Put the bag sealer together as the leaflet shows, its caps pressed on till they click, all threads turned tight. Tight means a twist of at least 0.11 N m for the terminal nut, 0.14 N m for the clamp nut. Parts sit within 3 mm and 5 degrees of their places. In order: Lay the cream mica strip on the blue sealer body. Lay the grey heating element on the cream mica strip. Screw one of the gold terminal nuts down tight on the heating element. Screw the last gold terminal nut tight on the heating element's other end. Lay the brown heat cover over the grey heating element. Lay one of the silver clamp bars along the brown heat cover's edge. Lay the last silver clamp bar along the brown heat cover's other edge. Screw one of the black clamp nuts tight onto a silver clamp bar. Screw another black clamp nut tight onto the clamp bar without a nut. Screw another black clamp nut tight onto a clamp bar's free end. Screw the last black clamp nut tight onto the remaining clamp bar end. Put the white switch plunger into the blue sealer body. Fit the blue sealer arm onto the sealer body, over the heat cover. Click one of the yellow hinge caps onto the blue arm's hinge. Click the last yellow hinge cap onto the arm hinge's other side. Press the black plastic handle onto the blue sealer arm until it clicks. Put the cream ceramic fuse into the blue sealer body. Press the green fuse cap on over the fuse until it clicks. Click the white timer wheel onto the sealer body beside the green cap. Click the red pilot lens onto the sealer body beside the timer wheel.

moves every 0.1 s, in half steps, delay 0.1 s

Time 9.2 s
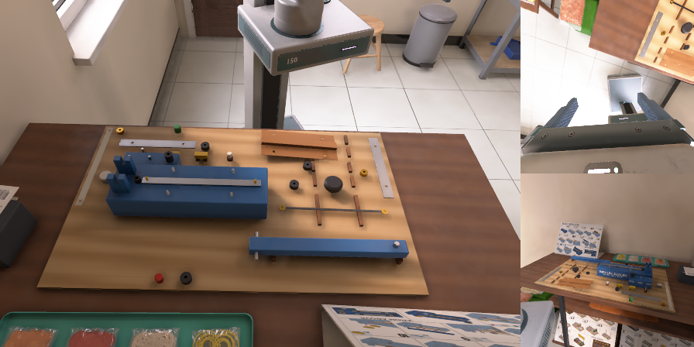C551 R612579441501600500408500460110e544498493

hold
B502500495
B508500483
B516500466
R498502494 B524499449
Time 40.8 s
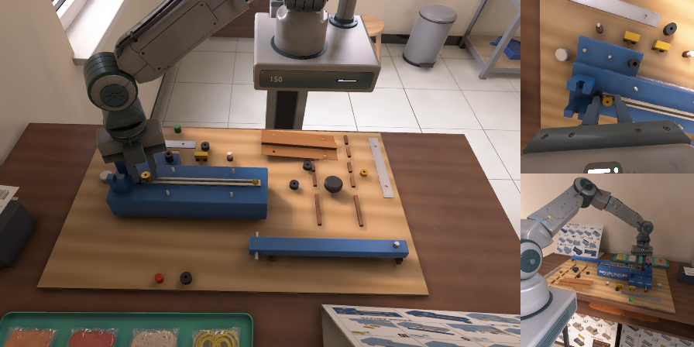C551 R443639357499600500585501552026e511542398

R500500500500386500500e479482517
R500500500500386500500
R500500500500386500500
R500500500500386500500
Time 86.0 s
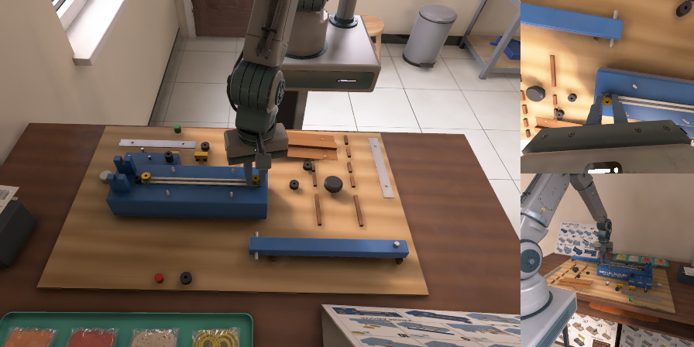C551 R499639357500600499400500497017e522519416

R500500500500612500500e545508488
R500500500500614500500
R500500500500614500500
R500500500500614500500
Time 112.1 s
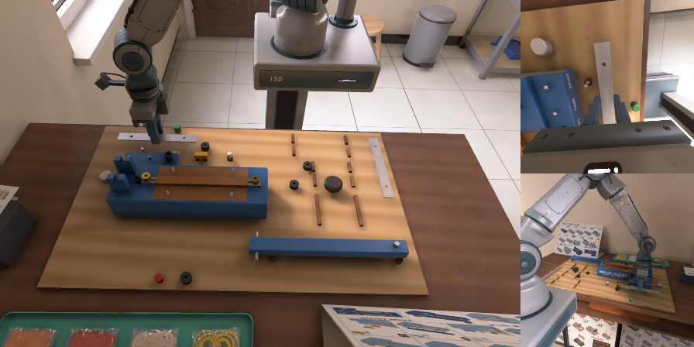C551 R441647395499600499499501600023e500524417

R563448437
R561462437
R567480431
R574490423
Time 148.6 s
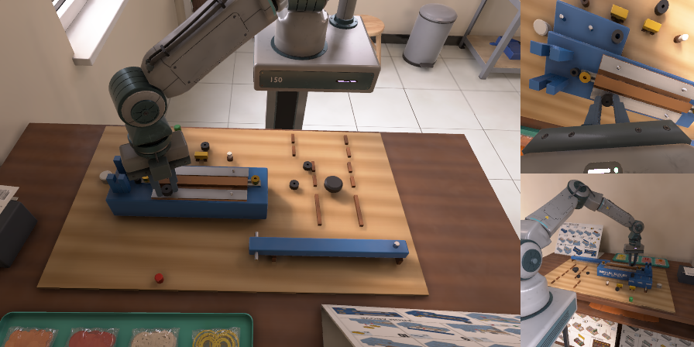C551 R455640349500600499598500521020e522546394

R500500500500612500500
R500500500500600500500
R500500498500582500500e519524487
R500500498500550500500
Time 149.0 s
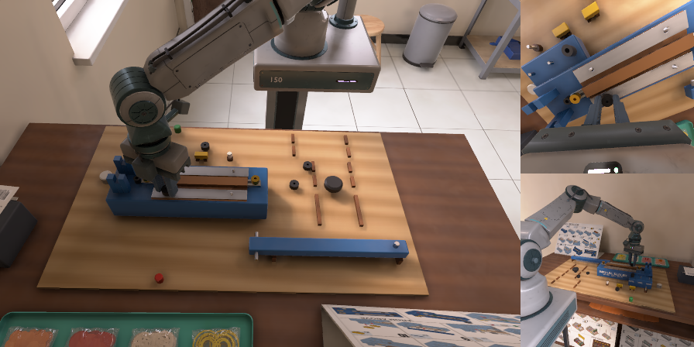C551 R455640349500600500587500451020e526551392

hold
hold
hold
R500500500500466500510
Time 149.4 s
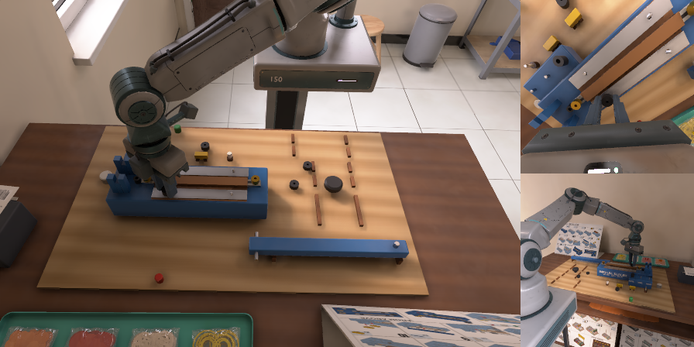C551 R455640349500600500582500443020e526552391

R500500500500432500500
R500500500500406500500
R500500500500394500500
R500500500500386500500
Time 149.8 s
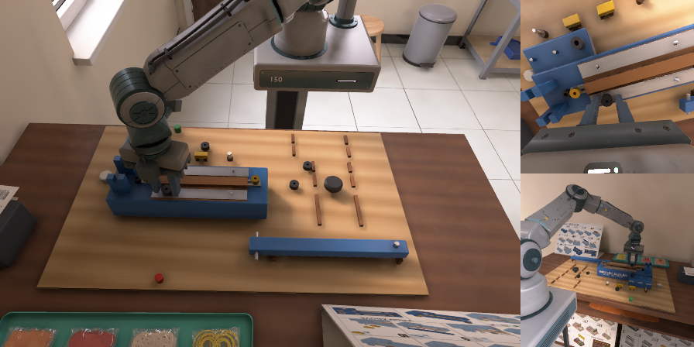C551 R455640349500600500600500501030e523548394

R500500500500386500500e479478515
R500500502500386500500
R500500500500386500500
R498498500500386500500
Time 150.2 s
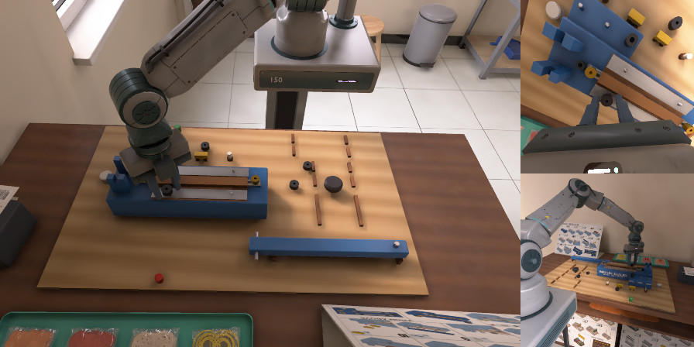C551 R455640349499600500566501575030e518543397

R500498500500386500500
R500500500500386500500e475482515
R500500500500386500500
R500500500500386500500
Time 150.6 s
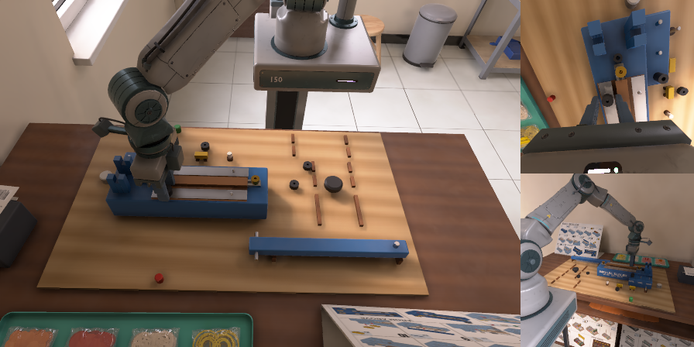C551 R455640349499600499490501599030e512538400

R500500500500386500500
R500500502500386500500
R500498500500388500500
R500500500500388500500
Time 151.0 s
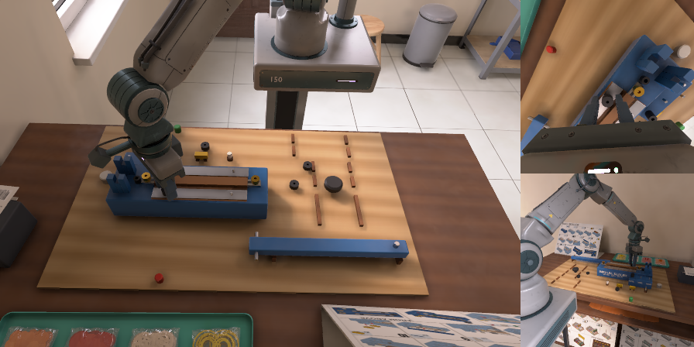C551 R455640349500600499420500560030e506535405

R500500500500386500500e473492515
R500500500500386500500
R500500500502386500500
R500500500500386500500
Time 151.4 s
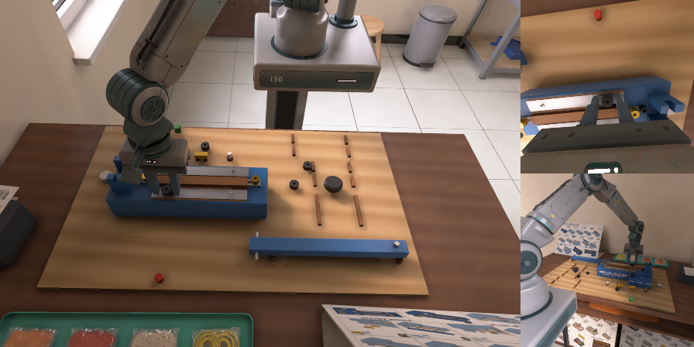C551 R455640349500600499402500481030e499533408

R500500500500386500500
R500498500500386500500
R500498500500388500500
R500500500500388500500
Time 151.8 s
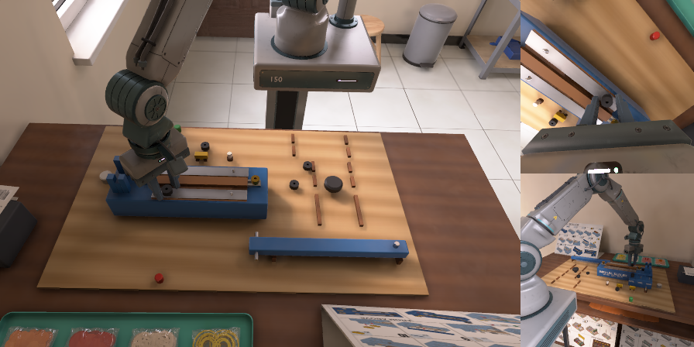C551 R455640349500600500448500415030e492532412

R500500502500390500500
R500500500500406500500
R500500500500434500480
R500500500500486500500
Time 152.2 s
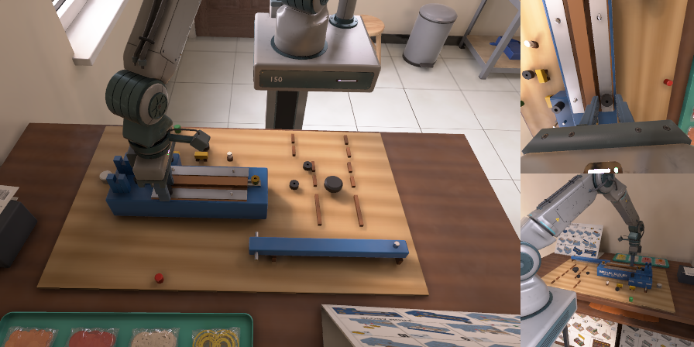C551 R455640349500600500511500401021e487533415

R502500498498538500500e516498491
R502500498498580500500
R502500498500604500500
R500500498500614500500
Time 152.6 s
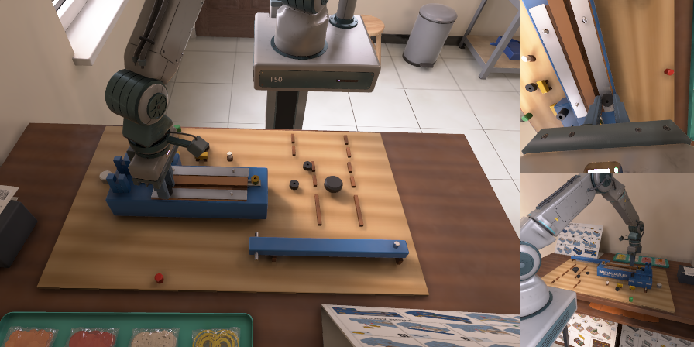C551 R455640349500600500465499406021e491532413

R500500498500614500500
R500500498500614500500
R500500498500616500500
R500500498500616500500
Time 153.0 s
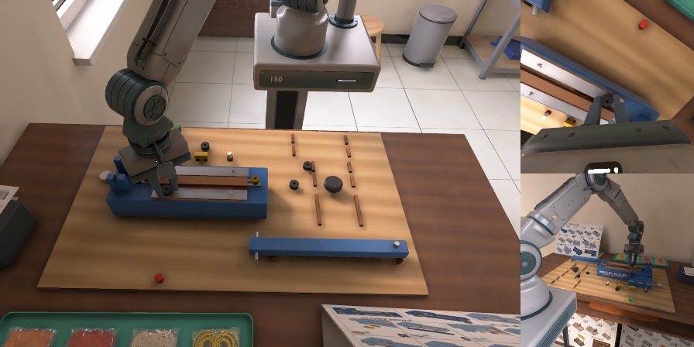C551 R455640349500600500407500463021e498533409

R500500498500614500500
R500500498500614500500e537510478
R500500498500616500500
R500500498500616500500
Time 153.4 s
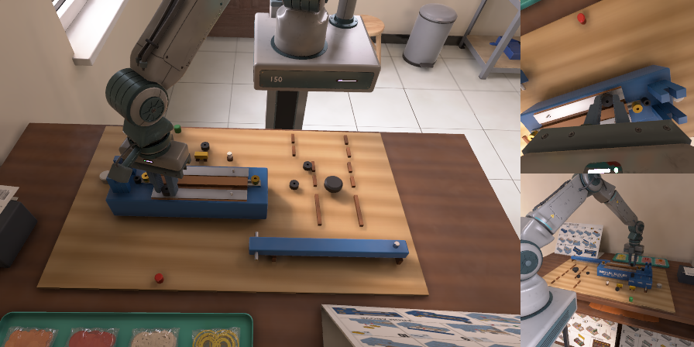C551 R455640349500600500410500543021e505535405

R500500498500614500500
R500500498500614500500
R500500498500614500500
R500500498500616500500
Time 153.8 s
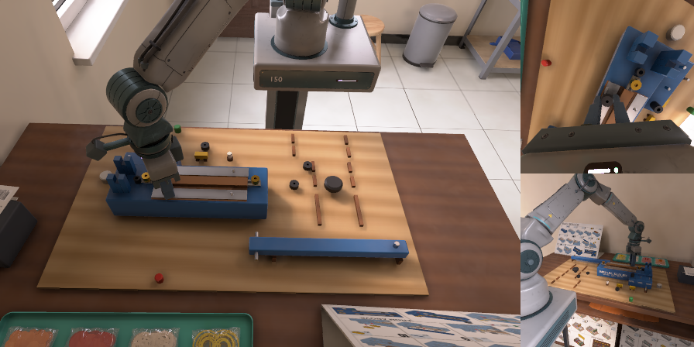C551 R455640349500600500471501596021e510538401

R500500498500614502500
R500500500500614502500e535522480
R500500500500614500500
R500500500500614500500
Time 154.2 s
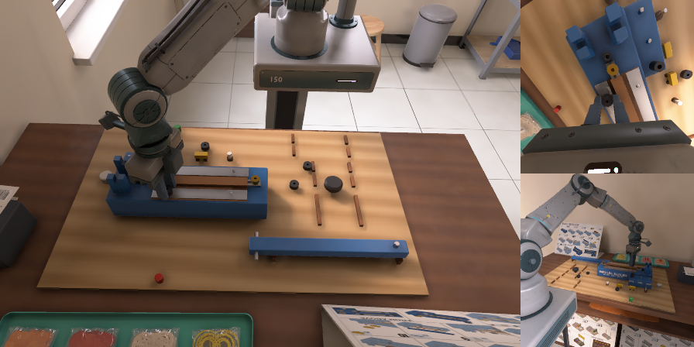C551 R455640349500600499551501586021e517542398

R500500500500614500500
R500500500500614500500
R500500500500614500500
R500500500500614500500e527530481
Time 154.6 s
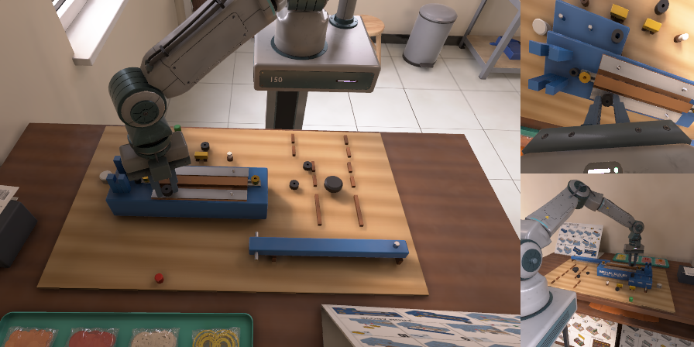C551 R455640349500600499598500520021e522546394

R500500500500612500500
R500500500500600500500
R502500500500582500500
R502500500500548500500
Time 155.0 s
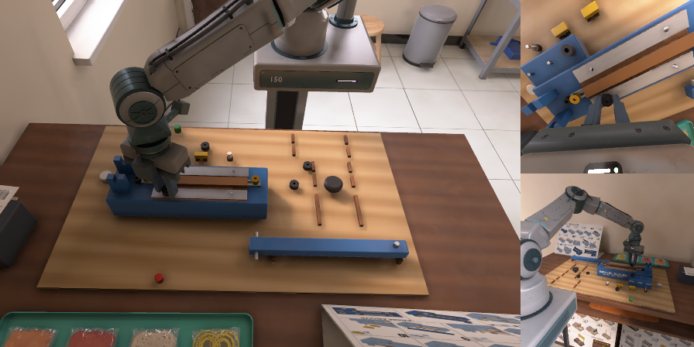C551 R455641349500600499587500451021e526551392

R502500500502518500500
hold
R500500500500500500500
hold
R500500500500494500510
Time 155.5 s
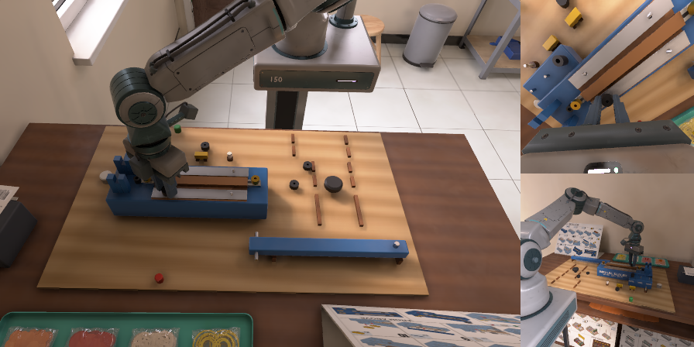C551 R455641349500600499583500444021e526552391

R502500500500466500500
R500500500500436500500
R500500500500408500500
R498500500500392500500e483480511
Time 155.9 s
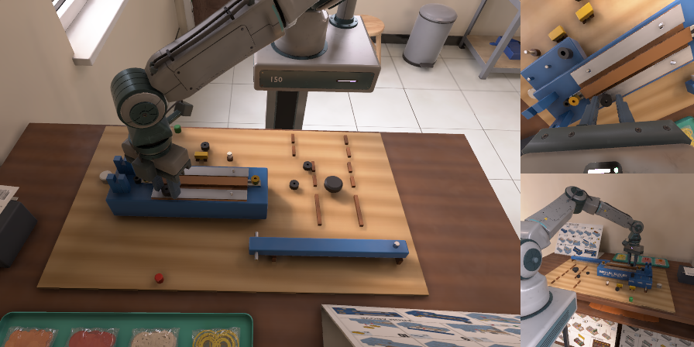C551 R455641349500600500596500472031e524549393

R500500500500386500500
R500500500500386500500
R500498502500386500500
R500498502500386500500
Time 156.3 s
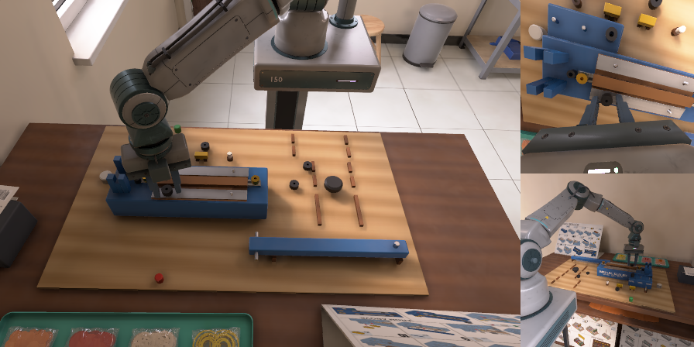C551 R455641349500600500586501552031e520544396

R498500500500384500500
R500500500500384500500e475482515
R500500500500386500500
R500500500500386500500
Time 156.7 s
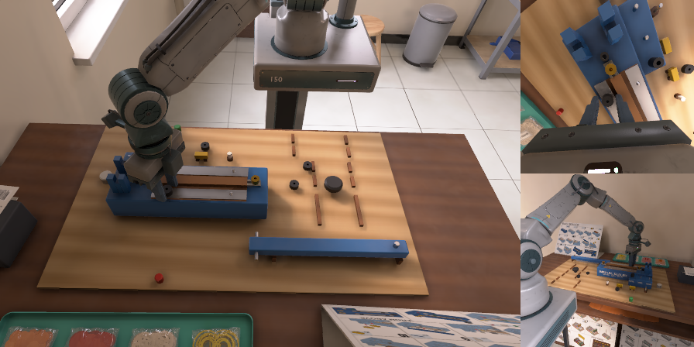C551 R455641349499600499519501598031e514539399

R498500500500386500500
R498500500500384500500
R500500500500384500500
R500500500500386500500
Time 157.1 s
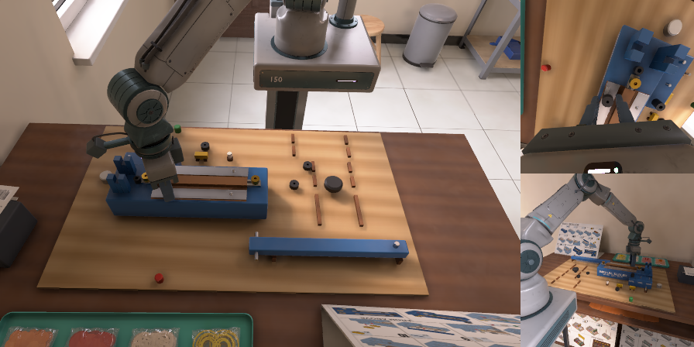C551 R455641349500600499440500580031e507536404

R500500500500386500500e475490515
R500500500500384500500
R502500500500384500500
R500498500500386500500
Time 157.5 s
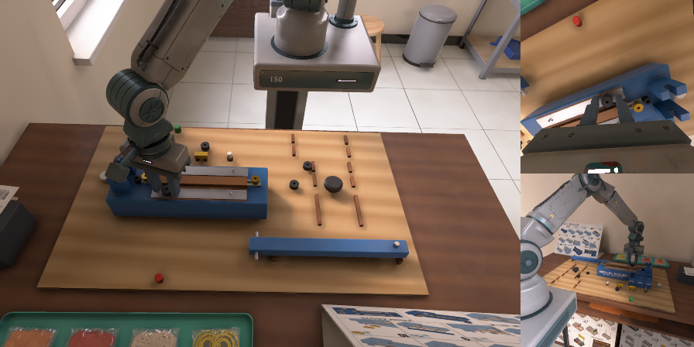C551 R455641349500600499400500508031e501534407

R500500500500386500500
R500500500500388500500
R500500500500406500500
R500498500500434500480
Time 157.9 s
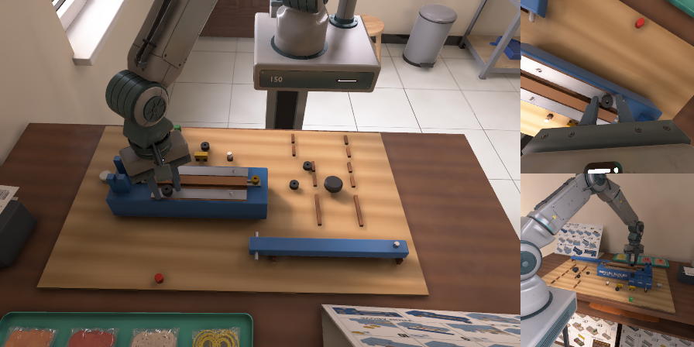C551 R455641349500600499425500433031e495533411

R496500504500484500500
R496500504500534500500
R496500504500572502500
R494500504502596500500
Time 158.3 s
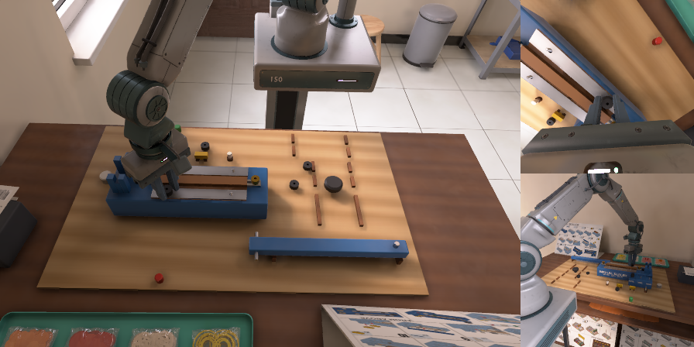C551 R456641349500600499427499432021e496533411

R496500506502606500500
R496500506502608500500e537508480
R500500506502606500500
R500500506502606500500
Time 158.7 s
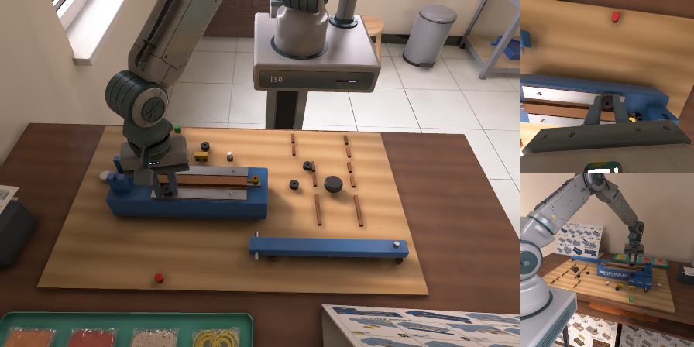C551 R455641348500600499400500498021e502534407

R502500508502608500500
R502500508502608500500
R504500506502606498500
R504500506502604498500
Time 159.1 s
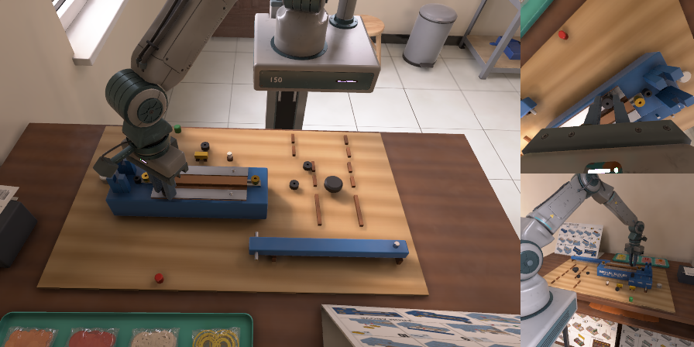C551 R454641349499600498426501567021e507536403

R506500504502594498500
R508500504502582498500
R508500502502566498500
R508500500502556498500
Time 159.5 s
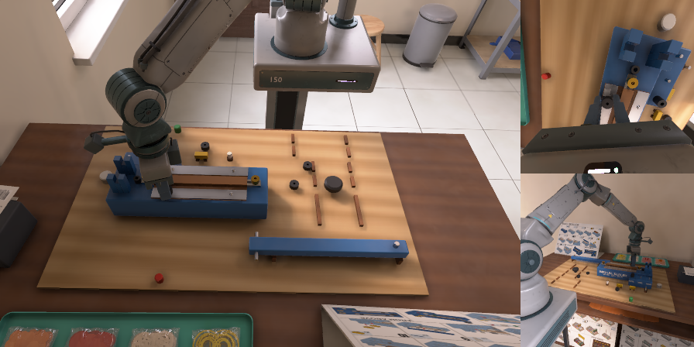C551 R454641349499600499480501598021e511538401

R508500500500552498500
R508500500500550498500e521510489
R508500498500550498500
R508500498500550498500
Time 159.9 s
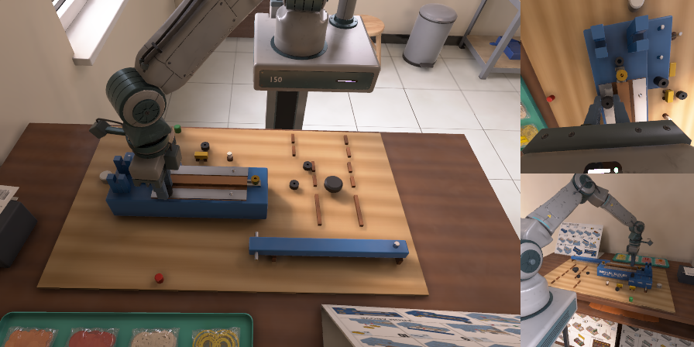C551 R454641350499600499515501599021e515540399

R508500496500550498500
R508500496500550498500
R506500496500550498500
R506500496500550498500
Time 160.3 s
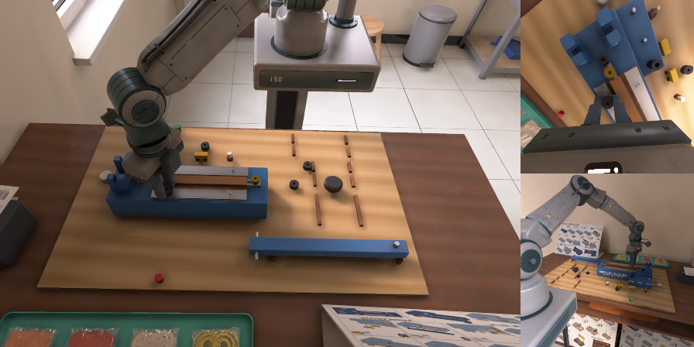C551 R454641350499600500548501588021e517542397

R506500494498552498500
R506500494498550500500
R506500494498538500500
R504500494500526500500
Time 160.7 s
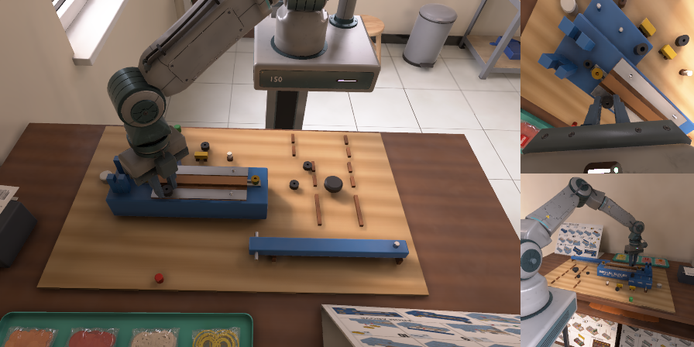C551 R454641350499600500574501567021e519544396

R504500494498520498500
R504500494498520498500
R504500494498520500500
R504500494500518500500
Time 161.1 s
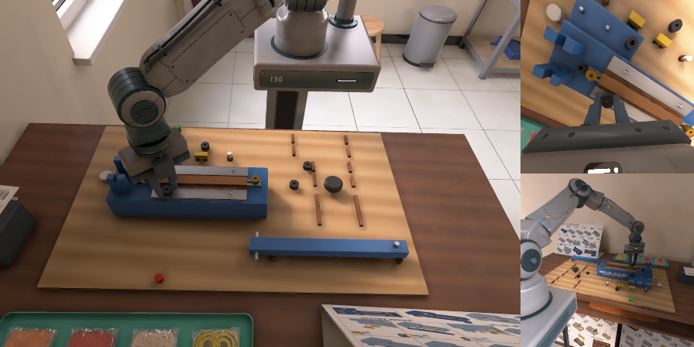C551 R455641350500600500582500557021e520544396

R504500494498518500500
R502500494498518500500
R502500496498518500500
R502500496500518500500
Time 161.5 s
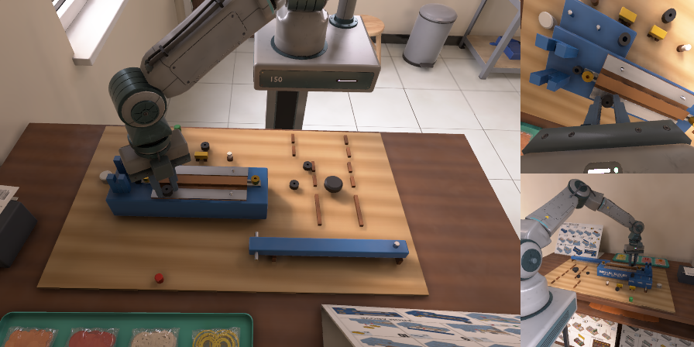C551 R455641350500600500588500547021e520545395

R502500496500520500500
R500500496500522500500
R500500498498530500500
R500500498498540500500e512512493
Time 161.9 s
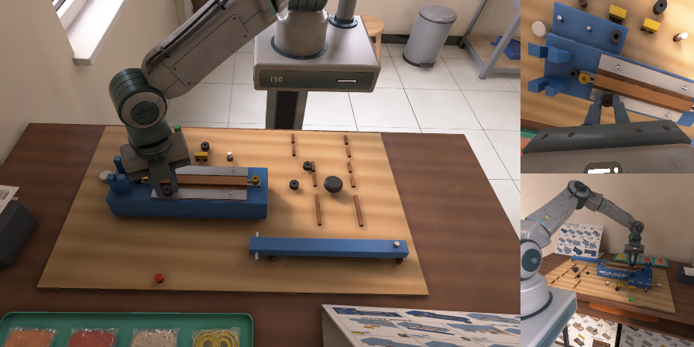C551 R455641349500600500594500534020e521546395

R500500500500548500500
R500500500500550500500
R500500500500550500500
R500500500500482500500
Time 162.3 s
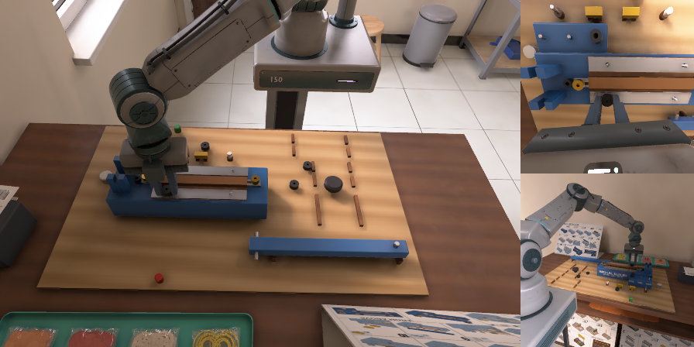C551 R455641349500600499600500502020e524548393

hold
hold
hold
hold
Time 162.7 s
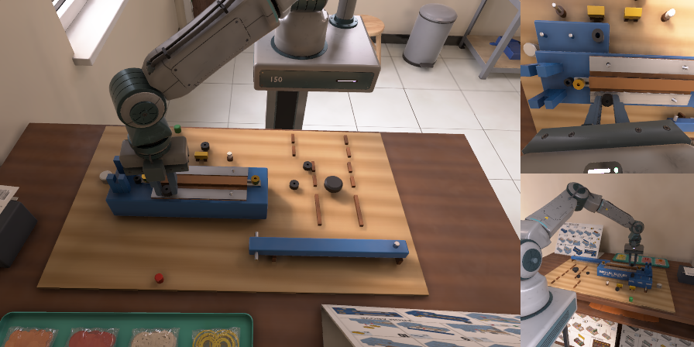C551 R455641349500600499599500513020e522547394

R500500500500508500500
R500500500500516500510
R500500500500514500500
hold
